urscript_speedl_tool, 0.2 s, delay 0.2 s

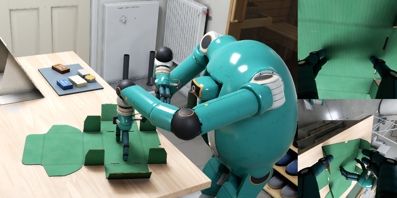R 104 795 1497, -2 74 -67, 22 -65 -72, 69, tips 0 -44 144, 12 43 145, -12 43 145. L -30 882 1366, -1 100 2, 18 2 -98, 109, tips 0 66 144, 12 -61 147, -12 -60 147. Base. Camera 900, 3 44 89, 100 -7 0

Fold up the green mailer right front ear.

speedl(in_tool([0.002, -0.002, 0.001, 0.00, 0.02, 0.01]), a=5) # right
rq_move(115) # right
set_thumb([0.000, 0.000, 0.000]) # right
set_index([0.000, 0.000, 0.000]) # right
set_middle([0.000, 0.000, 0.000]) # right
speedl(in_tool([0.000, 0.000, 0.000, 0.00, 0.00, 0.00]), a=5) # left
rq_move(66) # left
set_thumb([0.000, 0.000, 0.000]) # left
set_index([0.000, 0.000, 0.000]) # left
set_middle([0.000, 0.000, 0.000]) # left
set_base([0.000, 0.000, 0.00])
